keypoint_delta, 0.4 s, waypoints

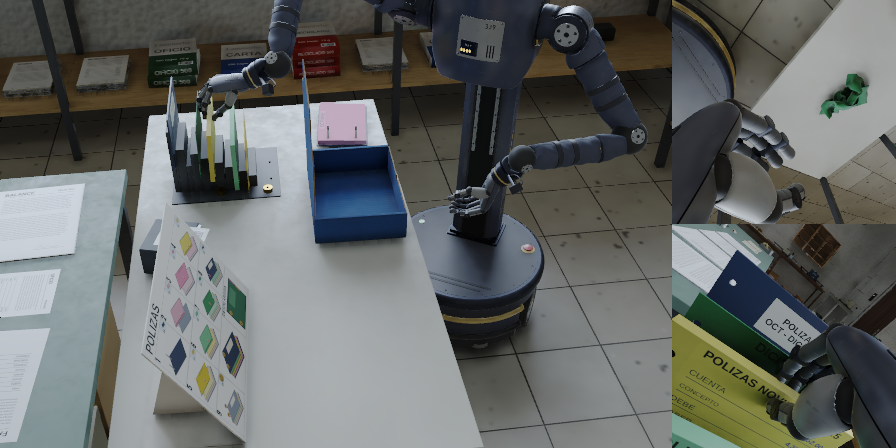R -345 1058 1803, -45 89 -4, -88 -46 -10, 8, tips 15 37 124, 22 59 126, 4 60 125, -12 63 121, -28 57 110. L 301 1309 1736, -97 21 9, -21 -98 2, 24, tips 15 -28 124, 21 -66 125, 4 -66 125, -12 -67 122, -28 -69 109. Base. Camera 2046, -1 62 78, 100 2 0

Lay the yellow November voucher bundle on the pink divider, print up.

R500467500495496499508504500t503528487i498481492m501490495r500498500l500497499 L500500500499495500501504500t500500500i500500500m500500500r500500500l500500500 B500500500
